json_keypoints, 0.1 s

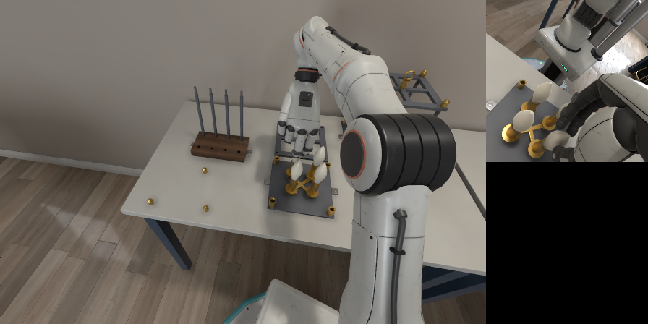R 534 252 995, 9 4 -100, -95 -28 -10, 26, tips 21 43 176, 34 90 178, 9 91 178, -14 60 83, -31 58 76. Base. Head 27 49. Camera 11 193 1487, 58 29 -76, 45 -89 0
{"arm": {"points": [523.0, 247.6, 1114.5, 555.9, 258.9, 997.4, 512.0, 245.9, 992.8], "thumb": [20.7, 43.1, 176.4], "index": [33.8, 90.1, 178.2], "middle": [8.9, 90.8, 178.1], "ring": [-13.9, 59.6, 83.4], "little": [-31.3, 57.7, 75.8]}, "base": [0.0, 0.0, 0.000], "head": [0.464, 0.861]}

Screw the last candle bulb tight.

{"arm": {"points": [525.2, 245.2, 1114.5, 551.1, 268.2, 997.3, 516.2, 238.0, 992.8], "thumb": [20.9, 42.6, 176.4], "index": [33.8, 90.5, 178.2], "middle": [8.8, 91.1, 178.0], "ring": [-13.9, 58.3, 89.8], "little": [-30.2, 56.2, 80.5]}}
